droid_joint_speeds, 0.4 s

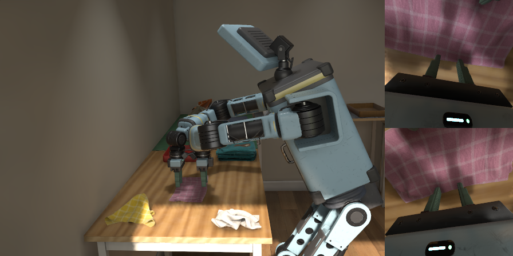R joints 102 24 -97 78 81 -75 -122, 558 -129 809, 1 1 -100, 5 100 1, 41. L joints 103 -10 -103 71 84 -76 80, 439 -122 813, 0 1 -100, -4 -100 -1, 40. Torso joints 432. Base. Camera 278 1466 1430, 12 -97 -22, -99 -11 -6

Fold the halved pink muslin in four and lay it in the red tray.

[-0.01, -0.02, 0.00, -0.04, 0.00, 0.01, -0.02, 0.63, -0.02, 0.00, -0.01, -0.03, -0.01, 0.01, -0.03, 0.64, 0.000, 0.000, 0.000, 0.000]
